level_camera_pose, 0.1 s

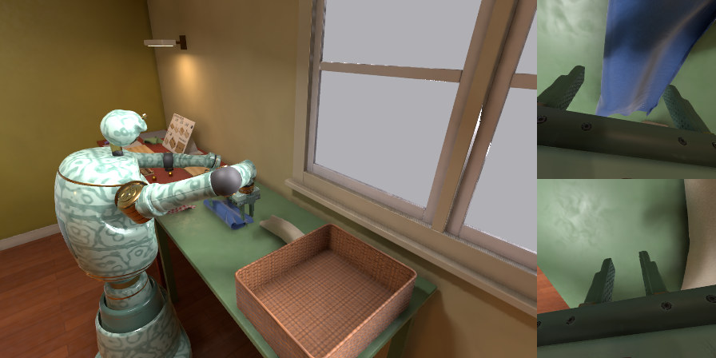R -94 671 1053, 1 100 -1, 79 0 61, 33. L -246 733 1293, 15 97 -17, 79 -2 61, 104. Base. Camera 819, 0 43 90, 100 0 0
R477668513501600499579500561033 L439683573515597483579498561104 B500500500

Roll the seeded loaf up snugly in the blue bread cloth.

L439688572516597483579498561101
